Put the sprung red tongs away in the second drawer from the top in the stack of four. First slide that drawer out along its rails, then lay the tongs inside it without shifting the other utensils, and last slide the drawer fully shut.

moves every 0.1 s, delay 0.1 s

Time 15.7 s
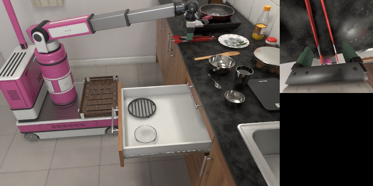C540 R574670596500600500502500400084e549626599

R500514500
R500507500
hold
hold
R500499500500500500460
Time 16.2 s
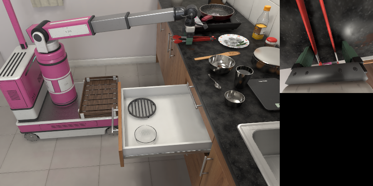C540 R574677596500600500502500400084e549632599

R500499500500500500460
R500499500500500500460
R500499500500500500460
R500499501500500500490
R500499501500500500490
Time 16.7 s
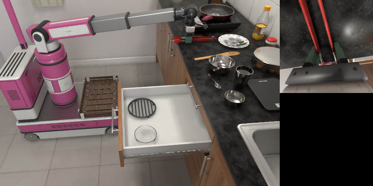C540 R574677596500600500502500400039e549632599

R500499500500500500490
R500499500500500500490
R500499500500500500490
R500499500500500500493
R500499500500500500492
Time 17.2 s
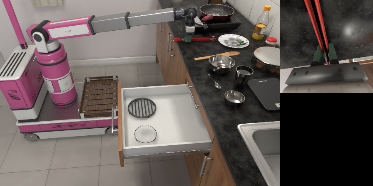C540 R574677596500600500502500400026e549632599

R500499500500500500490
R500499501500500500495
R500499501500500500495
R500499500500500500495
R500499500
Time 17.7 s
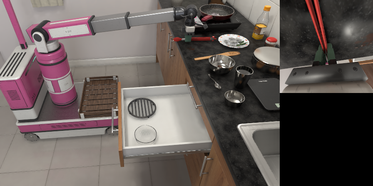C540 R574677596500600500502500400010e549632599

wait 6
R500499501
hold
hold
hold
R500491500
R498482499
R490471494
R480467488500502500500
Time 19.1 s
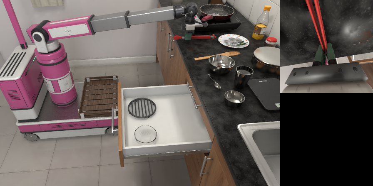C540 R573672596500600500502500400010e549629599

R467473479500506500500
R459485473500511500500
R455494469500515500500
R456498468500517500500
R456500469500518500500
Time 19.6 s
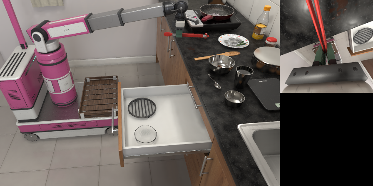C540 R554663583500600500485500401010e532620589

R457500469499519500500
R457501469499519501500
R459502468500519501500
R461504465500519500500
R464507462500519500500
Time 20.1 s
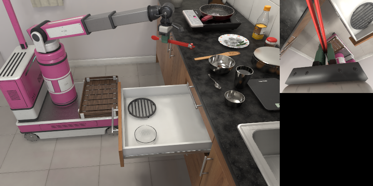C540 R534664569500600500456500410010e511622575

R470511459500519500500
R476515457499519500500
R485520456499519500500
R493524455500519500500
R502526456500519500500
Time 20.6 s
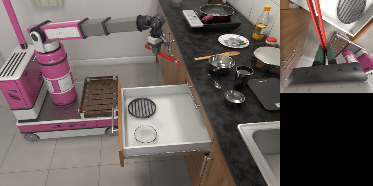C540 R519673545500600500425500433010e497628557

R508528458499519500500
R513530460499519500500
R516532462500519500500
R518533464500519500500
R518535466499519500500
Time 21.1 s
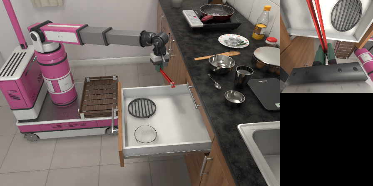C540 R523687525500600501408500460010e501642536

R517537468499517500500
R518540470500515500500
R518542472500511500500
R517545475499507500500
R516545481499503500500
